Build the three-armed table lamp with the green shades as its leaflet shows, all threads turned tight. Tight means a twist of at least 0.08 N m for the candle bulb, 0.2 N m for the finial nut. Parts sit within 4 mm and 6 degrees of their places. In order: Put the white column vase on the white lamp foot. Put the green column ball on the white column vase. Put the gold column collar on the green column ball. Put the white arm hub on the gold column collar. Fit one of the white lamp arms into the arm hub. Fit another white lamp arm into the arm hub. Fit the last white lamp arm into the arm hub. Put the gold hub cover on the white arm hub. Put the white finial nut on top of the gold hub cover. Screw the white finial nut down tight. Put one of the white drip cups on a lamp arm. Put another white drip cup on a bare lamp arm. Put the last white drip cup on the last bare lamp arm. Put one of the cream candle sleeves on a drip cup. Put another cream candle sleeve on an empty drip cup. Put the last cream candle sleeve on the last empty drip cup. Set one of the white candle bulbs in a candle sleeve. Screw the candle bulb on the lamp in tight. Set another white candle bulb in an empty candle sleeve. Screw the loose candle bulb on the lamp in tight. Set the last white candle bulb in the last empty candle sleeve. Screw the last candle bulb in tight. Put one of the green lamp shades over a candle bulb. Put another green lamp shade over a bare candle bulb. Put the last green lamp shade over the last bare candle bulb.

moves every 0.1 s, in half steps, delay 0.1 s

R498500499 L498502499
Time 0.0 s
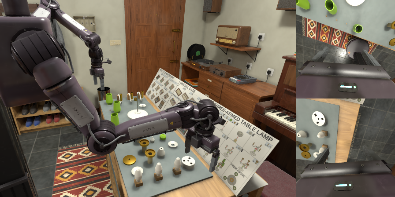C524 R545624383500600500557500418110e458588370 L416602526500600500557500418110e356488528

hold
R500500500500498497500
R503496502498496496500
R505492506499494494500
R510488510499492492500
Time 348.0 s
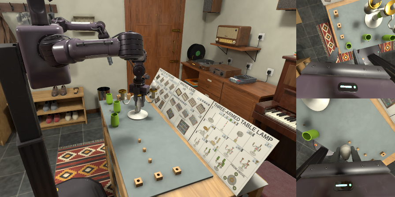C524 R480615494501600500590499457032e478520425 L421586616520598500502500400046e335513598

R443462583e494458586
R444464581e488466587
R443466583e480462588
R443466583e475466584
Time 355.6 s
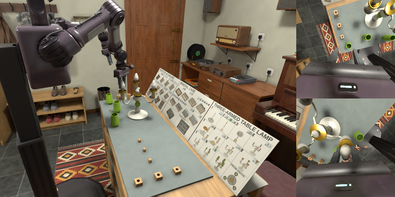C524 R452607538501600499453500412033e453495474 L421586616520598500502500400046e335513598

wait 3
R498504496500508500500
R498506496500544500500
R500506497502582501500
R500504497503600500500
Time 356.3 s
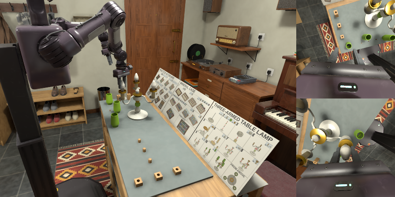C524 R452608538501600499427500431033e456498473 L420586616521598500502500400046e335513598

R500504497501604498500
R500504497501604498500
R500504497503604500500
R500504497501602498500
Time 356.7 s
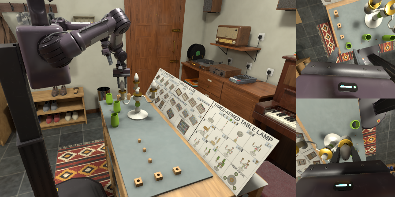C524 R452608538500600499400500504033e461505471 L421586616520598500502500400046e335513598

R500504497501602498500
R499504494501604498500e511524499
R499504494501604498500
R498504496500602497500
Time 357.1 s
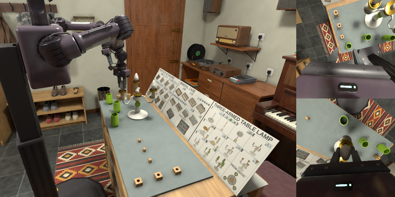C524 R452608538500600500432500574033e464511469 L421586616520598500502500400046e335513598

R498502496500602497500e504524505
R499502494501602498500e499506504
R499504494500602500500e498500503
R498502496498602499500e495498506
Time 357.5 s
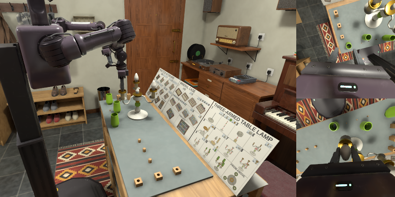C524 R452608538500600500504500600033e466513469 L421586616520598500502500400046e335513598

R498502496498602499500e493496509
R498502496500602500500e496498505
R498502496500602500500e498498503
R498502496500604500500e498504506
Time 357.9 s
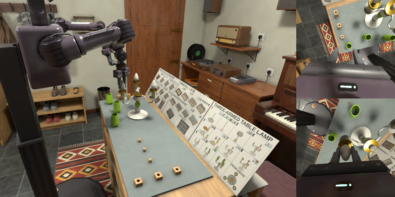C524 R452608538501600500573500568032e465513469 L421586616520598500502500400046e335513598

R498502496500604500500e497504508
R500502497500602500500e496498505
R500502497500602500500e495496506
R498502496501602498500e498504506
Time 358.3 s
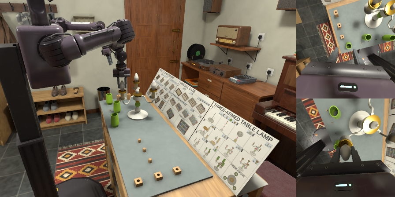C524 R452608538500600500600500496032e465513469 L421586616520598500502500400046e335513598

R500502497501596498510
R501502496500558500500
R501502496500520500500
hold
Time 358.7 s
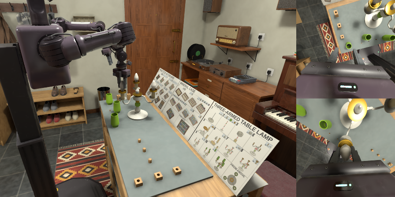C524 R452608538500600500587500452039e466516469 L421586616520598500502500400046e335513598

hold
hold
R498500496501492498500
R498500496500456500500e491484508
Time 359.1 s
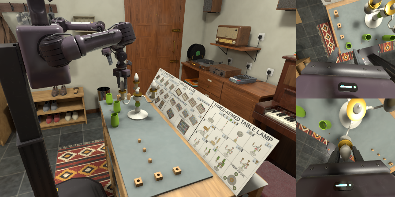C524 R452608538501600500589499454042e466516469 L421586616520598500502500400046e335513598

R500500497500418500500
R500500497500402500500
R498502496500400500500e484470511
R500500497500400500500
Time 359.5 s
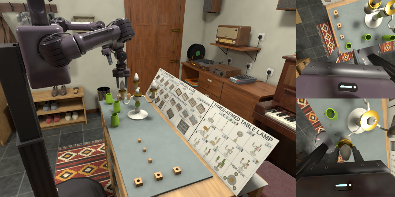C524 R452608538501600500598499521043e464510470 L421586616520598500502500400046e335513598

R500500497500400500500
R498502496500400500500e481474511
R498502496500400500500
R500500497500400500500
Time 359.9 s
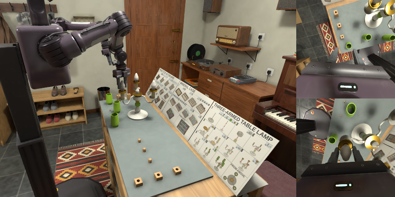C524 R452608538501600500556500583043e461504471 L421586616520598500502500400046e335513598

R500500497500400500500e475470513
R498500496500400500500
R498500496500400500500
R500502497500400500500
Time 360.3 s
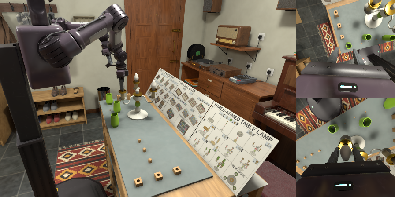C524 R452608538501600500482500598043e456498473 L421586616520598500502500400046e335514598

R501502496498400499500e484488511
R501500496498400499500e496498505
R500500497499400502500
R500502497499400502500e495498504
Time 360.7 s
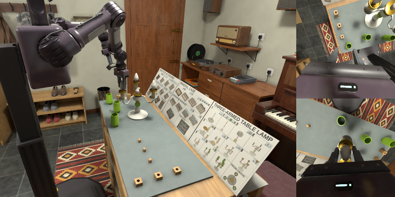C524 R452608538501600499419501558043e454495474 L421586616520598500502500400046e335513598

R498502496500400500500e503504500
R498502496500400500500e503504500
R498500496499400502500e499502502
R500500497499400502500e498502503
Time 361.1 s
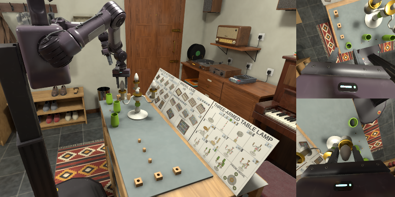C524 R452608538501600499401501485043e454496474 L421586616520598500502500400046e335514598

R500500497500400500500e498500503
R500502497500400500500e496498505
R498502496500400500500e496500505
R498502496499400502500e500504503
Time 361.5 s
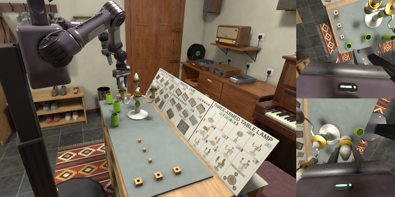C524 R452608538501600500439500421043e454496474 L421586616520598500502500400046e335513598

R500502497499406502500e500504503
R500500497500442500500
R500500497500480500500
hold
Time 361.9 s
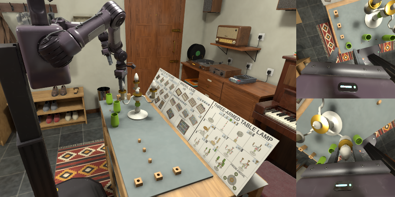C524 R452608538501600499480500402042e454495474 L421586616520598500502500400046e335513598

R498502496500500500460
R499502494500502500460
R501502496500502500460
R500502497
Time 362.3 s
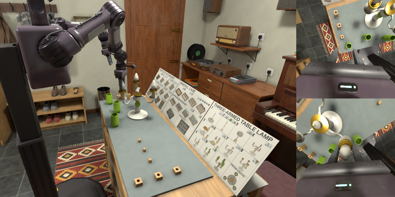C524 R452608538501600499480499402037e454496474 L421586616520598500502500400046e335513598

R498502496501500498463
hold
R500500497
hold
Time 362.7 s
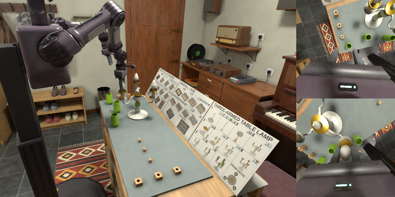C524 R452608538501600499480499402033e454496474 L421586616520598500502500400046e335513598

hold
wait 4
R499500494
hold
hold
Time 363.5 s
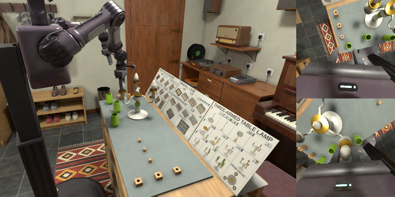C524 R453608538501600499480500402033e454495474 L421586616520598500502499400046e335513598

R499502494
R499504494500506500500
R498506496500542500500
R498506496501582498500
R500504497503598500500
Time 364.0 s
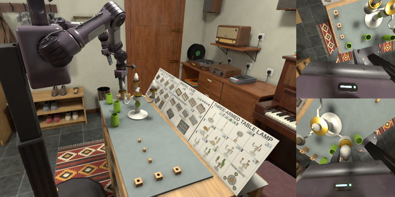C524 R452608538501600499459500409033e456498473 L420586616521598500502500400046e335513598

R501504496503600500500
R500504497503602500500
R500504497501602498500
R500504497501602498500
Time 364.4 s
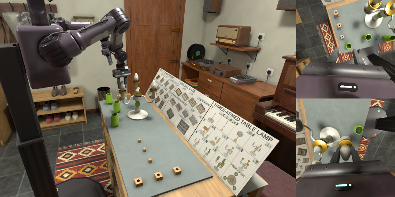C524 R452608537500600499407500463033e461505471 L421586616520598500502500400046e335513598

R501504496502602497500
R501504496502600497500
R501502496501600498500
R501502496500602497500
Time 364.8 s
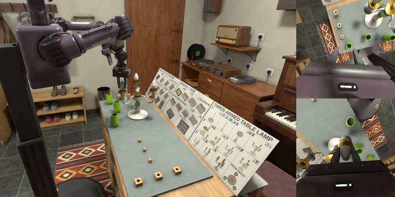C524 R452608537500600500408500538033e465512469 L421586616520598500502500400046e335513598

R501504496500602497500e502516504
R501504496500600497500e496498505
R501502496500600497500e494502511
R500502497500600497500e494502511
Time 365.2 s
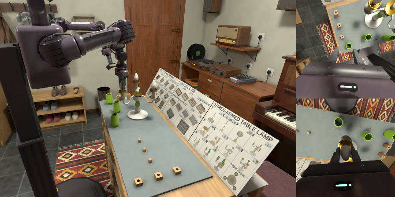C524 R452608537500600500461500592033e466514469 L420586616520598500502500400046e335513598

R500502497498600499500e495498506
R501502496500600500500e494496508
R499502494500600500500e494494508
R498502496500602500500e494500511
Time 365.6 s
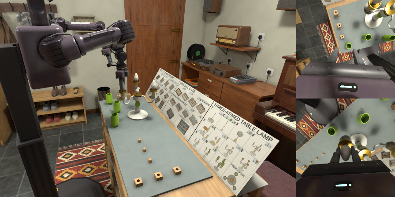C524 R453608537500600500536500593033e466514469 L421586616520598500502500400046e335513598

R498502496498602499500e494502511
R498502496500600500500e497504508
R498502496500600500500e496498505
R498502496500600500500e496498505
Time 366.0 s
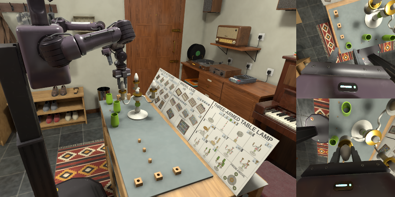C524 R453608538501600500591499542033e466514469 L421586616520598500502500400046e335513598

R498502496500600500500e496498505
R498502496500600500500e499500502
R498502496501594498510
R498500496500558500500
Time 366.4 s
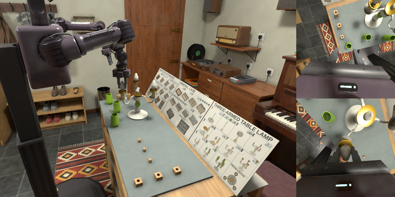C524 R453609538501600500594499467033e466515469 L421586616520598500502500400046e335513598

R500500497500520500500
hold
R498502496500492500500
R498502496500456500500
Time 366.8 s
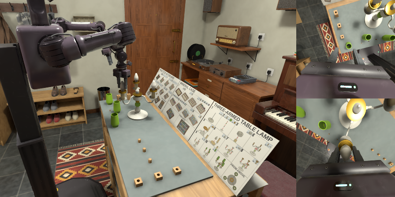C524 R453608538501600499588499452043e466516469 L421586616520598500502500400046e335513598

R500500497500418500500e489474507
R500500497500402500500
R500500497500400500500
R501502496500400500500e483470509
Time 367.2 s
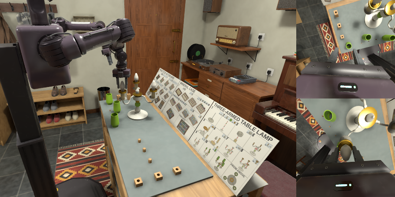C524 R452608538501600500599499511043e464511470 L421586616520598500502500400046e335513598

R501500496500400500500
R498500496500400500500
R498500496500400500500
R500502497500400500500e477470513
